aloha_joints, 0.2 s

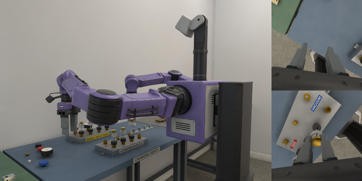R joints 109 11 80 93 78 101 96, 435 49 168, 0 0 -100, -73 -68 0, 23. L joints 110 90 83 108 -41 -127 -94, 421 456 182, 0 -1 -100, 38 -92 1, 45. Torso joints 749. Base. Camera -340 908 405, 65 -75 -6, -76 -65 0
[1.917, 1.563, 1.441, 1.887, -0.711, -2.212, -1.632, 0.48, 1.909, 0.194, 1.401, 1.627, 1.354, 1.754, 1.668, 0.25, 0.749, 0.000, 0.000, 0.000]

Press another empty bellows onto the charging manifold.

[1.917, 1.563, 1.441, 1.888, -0.710, -2.212, -1.631, 0.48, 1.908, 0.195, 1.400, 1.627, 1.354, 1.753, 1.667, 0.00, 0.749, 0.000, 0.000, 0.000]
